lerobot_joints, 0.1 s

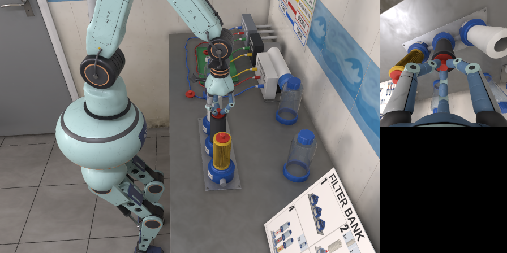R joints 12 10 126 2 38 -53, 356 -74 203, 0 0 -100, 77 64 0, 12, tips 0 -14 146, 12 7 146, -12 6 146. Torso joints 291. Base. Camera 248 -941 931, 1 74 -68, 100 -4 -3
{"j1.pos": 11.5, "j2.pos": 10.0, "j3.pos": 125.8, "j4.pos": 2.2, "j5.pos": 37.7, "j6.pos": -53.2, "grip.pos": 8, "thumb_x.pos": 0.0, "thumb_y.pos": -14.2, "thumb_z.pos": 145.6, "index_x.pos": 12.2, "index_y.pos": 7.1, "index_z.pos": 145.8, "middle_x.pos": -11.8, "middle_y.pos": 6.5, "middle_z.pos": 145.6, "t1.pos": 291.2, "forward.pos": 0.0, "left.pos": 0.0, "turn_left.pos": 0.0}

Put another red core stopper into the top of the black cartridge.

{"j1.pos": 11.6, "j2.pos": 9.4, "j3.pos": 125.9, "j4.pos": 2.5, "j5.pos": 38.0, "j6.pos": -52.3, "grip.pos": 0, "thumb_x.pos": 0.0, "thumb_y.pos": -12.2, "thumb_z.pos": 144.6, "index_x.pos": 9.7, "index_y.pos": 5.1, "index_z.pos": 144.3, "middle_x.pos": -9.4, "middle_y.pos": 5.0, "middle_z.pos": 144.1, "t1.pos": 291.2, "forward.pos": -0.1, "left.pos": 0.2, "turn_left.pos": 0.0}
